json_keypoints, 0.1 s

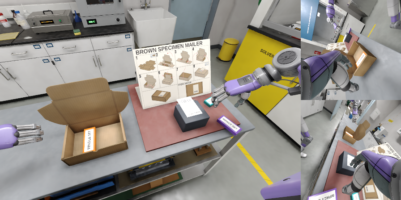R 404 -429 156, 9 -2 -100, 36 93 1, 70, tips 15 4 124, 21 90 126, 4 90 125, -12 91 121. L 463 300 155, 49 -8 -86, 4 100 -7, 58, tips 15 -10 124, 21 -83 125, 4 -83 125, -13 -83 122. Base. Head -17 46. Camera 144 -24 560, 67 -21 -72, -30 -96 0
{"right": {"points": [392.7, -425.9, 275.9, 387.5, -470.9, 156.0, 419.7, -386.6, 156.9], "thumb": [14.7, 4.3, 124.1], "index": [21.0, 89.6, 125.6], "middle": [4.3, 89.6, 125.0], "ring": [-12.5, 90.6, 121.2]}, "left": {"points": [404.1, 310.2, 258.6, 465.0, 338.8, 151.9, 461.9, 261.4, 157.7], "thumb": [14.9, -10.5, 124.4], "index": [21.1, -83.0, 125.3], "middle": [3.6, -83.4, 125.4], "ring": [-12.7, -82.9, 121.5]}, "base": [0.0, 0.0, 0.000], "head": [-0.301, 0.800]}

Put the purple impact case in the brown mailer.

{"right": {"points": [372.0, -453.3, 258.3, 381.6, -499.6, 139.1, 390.3, -409.6, 139.2], "thumb": [14.9, 4.0, 124.1], "index": [20.9, 89.1, 125.6], "middle": [4.3, 89.8, 125.0], "ring": [-12.4, 90.8, 121.2]}, "left": {"points": [404.0, 309.8, 258.7, 465.0, 338.3, 152.1, 461.9, 261.4, 157.8], "thumb": [15.0, -10.8, 124.5], "index": [21.1, -82.7, 125.6], "middle": [3.5, -82.9, 125.5]}, "base": [-0.1, 0.0, 0.000], "head": [-0.300, 0.800]}
